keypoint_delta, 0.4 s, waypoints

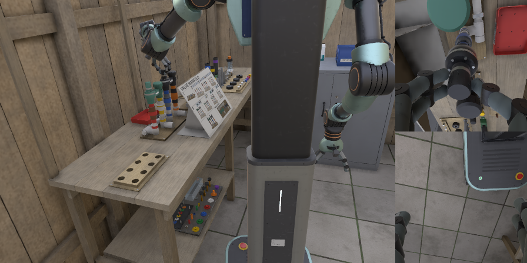R 491 701 1002, 0 100 0, -99 0 11, 126, tips 0 -75 146, 12 74 147, -12 74 147. L -216 360 1525, 16 97 17, -82 4 57, 26, tips 0 21 144, 12 -23 146, -12 -22 146. Base. Camera 1451, -3 43 90, 100 8 0

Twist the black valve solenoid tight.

R500500500 L519495514451505431474507507t500503501i500499500m500500500 B500500500
